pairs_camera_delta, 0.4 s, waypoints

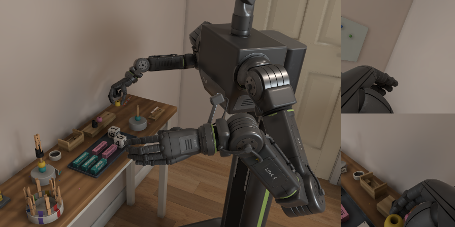R -237 -50 1507, -5 100 -8, -100 -5 -1, 21, tips 13 21 105, 20 54 105, 6 56 106, -8 35 51, -18 33 46. L -51 53 715, -77 2 64, 62 -20 76, 81, tips 13 10 103, 18 -89 104, 3 -89 105, -11 -90 102, -24 -88 86. Base. Camera 853, 5 -87 -49

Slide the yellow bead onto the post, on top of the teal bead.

R: position x=+85 y=-22 z=+25 rotation rx=+0.3 ry=-3.4 rz=-2.0 grip=-15 thumb thumb_x=+1 thumb_y=+5 thumb_z=-1 index index_x=+0 index_y=-2 index_z=+0 middle middle_x=+0 middle_y=-2 middle_z=-1 ring ring_x=+0 ring_y=+0 ring_z=+2 little little_x=+0 little_y=+0 little_z=+2 | L: position x=+1 y=+0 z=+0 | base forward=+0 left=+0 turn_left=+0.0
